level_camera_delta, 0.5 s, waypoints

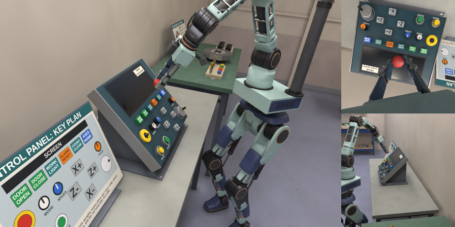R -5 366 953, -46 86 22, 8 28 -96, 36. Base. Camera 1480, 4 47 88, 100 -9 0

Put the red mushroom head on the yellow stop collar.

R516579382539447501492 B500500500
